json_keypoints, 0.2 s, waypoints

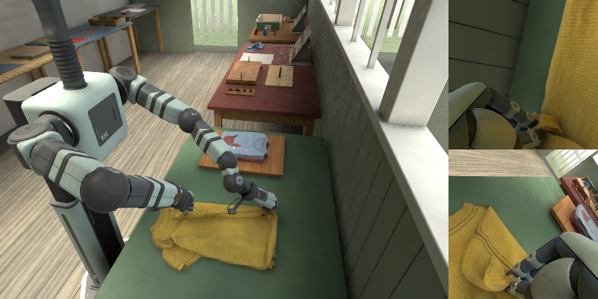R 369 -32 845, 0 3 -100, -18 98 3, 0, tips 11 32 104, 18 41 105, 2 41 105, -11 38 102. L 671 42 838, 19 39 -90, -98 15 -14, 0, tips 13 -30 105, 18 -42 105, 3 -42 106, -10 -38 102. Base. Camera 676 -679 1610, -19 80 -58, 98 22 -2
{"right": {"points": [368.5, -35.9, 964.8, 370.5, -41.7, 844.5, 366.9, -22.1, 845.2], "thumb": [11.3, 32.0, 104.1], "index": [18.1, 41.0, 105.2], "middle": [2.2, 41.0, 105.4], "ring": [-10.7, 38.1, 102.2]}, "left": {"points": [648.2, -5.3, 946.0, 661.0, 43.6, 836.7, 680.6, 40.5, 839.4], "thumb": [12.8, -29.7, 104.9], "index": [18.4, -42.0, 105.5], "middle": [3.0, -41.6, 105.7], "ring": [-10.5, -38.5, 102.1]}, "base": [0.0, 0.0, 0.000]}

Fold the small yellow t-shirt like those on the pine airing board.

{"right": {"points": [370.3, -53.5, 971.6, 369.4, -42.6, 851.7, 365.9, -23.3, 855.2], "thumb": [17.9, 67.2, 83.0], "index": [14.7, 18.6, 92.3], "middle": [4.3, 29.7, 98.6], "ring": [-10.7, 38.8, 102.1]}, "left": {"points": [647.0, -7.1, 948.3, 661.5, 44.9, 840.6, 681.4, 41.5, 843.6], "thumb": [18.0, -68.1, 82.9], "index": [14.1, -18.1, 91.5], "middle": [4.3, -29.7, 99.3], "ring": [-10.5, -38.4, 102.1]}, "base": [-0.1, 0.0, 0.000]}
